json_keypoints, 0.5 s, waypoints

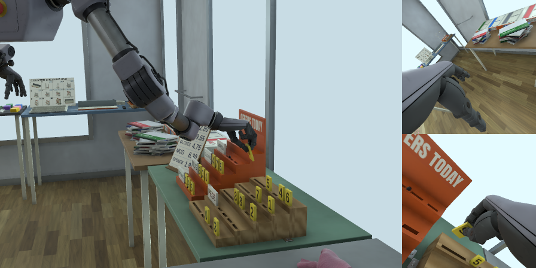R 341 -660 204, 10 -44 -89, 41 -80 44, 0, tips 14 39 124, 21 54 125, 5 54 125, -12 42 57, -28 40 51. L 593 425 346, 0 0 -100, -100 0 0, 96, tips 15 12 123, 26 -105 124, 5 -106 125, -16 -106 122, -40 -102 103. Base. Camera -1168 -868 547, 95 24 -19, 24 -97 -2
{"right": {"points": [329.7, -606.2, 311.1, 337.1, -651.5, 199.8, 345.5, -667.6, 208.7], "thumb": [14.5, 38.5, 123.6], "index": [21.0, 54.0, 125.2], "middle": [5.0, 53.7, 124.6], "ring": [-11.7, 41.9, 56.6], "little": [-27.6, 39.6, 51.2]}, "left": {"points": [592.6, 424.5, 465.9, 534.7, 424.6, 345.9, 650.7, 424.7, 346.0], "thumb": [15.0, 12.0, 123.1], "index": [25.9, -105.4, 124.4], "middle": [5.0, -106.2, 125.3], "ring": [-16.1, -106.3, 121.7], "little": [-39.7, -102.0, 103.2]}, "base": [0.0, 0.0, 0.000]}

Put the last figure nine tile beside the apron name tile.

{"right": {"points": [412.8, -524.8, 295.8, 434.3, -583.3, 192.7, 441.1, -598.0, 204.4], "thumb": [21.4, 77.5, 100.5], "index": [19.0, 31.8, 113.9], "middle": [5.0, 34.3, 112.7], "ring": [-11.7, 42.8, 55.7], "little": [-27.5, 40.1, 50.7]}, "left": {"points": [592.6, 424.6, 465.9, 534.7, 424.6, 345.9, 650.7, 424.6, 346.0]}, "base": [0.2, 0.1, 0.000]}
